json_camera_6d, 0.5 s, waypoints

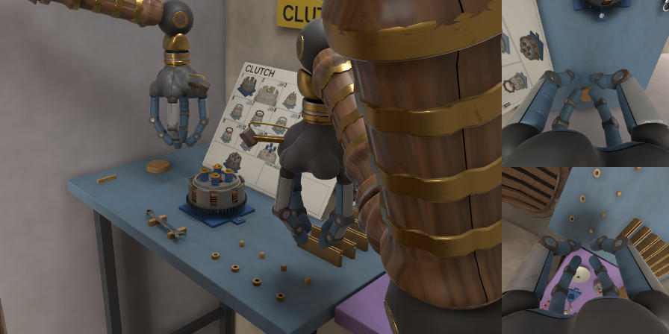R 101 99 775, -1 93 36, 86 -18 48, 29, tips 0 -25 179, 25 0 179, 0 24 178, -25 0 179. L -173 -69 1205, -1 94 35, -9 35 -93, 26, tips 0 23 179, 23 0 179, 0 -23 179, -23 0 179. Base. Camera 1307, 1 -93 -36
{"right": {"position": [0.101, 0.099, 0.775], "rotation": [-0.515, -0.313, 0.798, 0.857, -0.177, 0.483], "gripper": 0.029, "thumb": [0.000, -0.025, 0.179], "index": [0.025, 0.000, 0.179], "middle": [0.000, 0.024, 0.178], "ring": [-0.025, 0.000, 0.179]}, "left": {"position": [-0.173, -0.069, 1.205], "rotation": [0.996, 0.044, -0.076, -0.087, 0.351, -0.932], "gripper": 0.026, "thumb": [0.000, 0.023, 0.179], "index": [0.023, 0.000, 0.179], "middle": [0.000, -0.023, 0.179], "ring": [-0.023, 0.000, 0.179]}, "base": [0.000, 0.000, 0.000]}

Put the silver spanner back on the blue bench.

{"right": {"position": [0.101, 0.099, 0.775], "rotation": [-0.515, -0.313, 0.798, 0.857, -0.177, 0.483], "gripper": 0.029, "thumb": [0.000, -0.024, 0.178], "index": [0.024, 0.000, 0.179], "middle": [0.000, 0.024, 0.178], "ring": [-0.024, 0.000, 0.179]}, "left": {"position": [-0.174, -0.104, 1.282], "rotation": [0.996, 0.046, -0.075, -0.087, 0.361, -0.928], "gripper": 0.026, "thumb": [0.000, 0.023, 0.179], "index": [0.023, 0.000, 0.179], "middle": [0.000, -0.023, 0.179], "ring": [-0.023, 0.000, 0.179]}, "base": [0.000, 0.000, 0.000]}
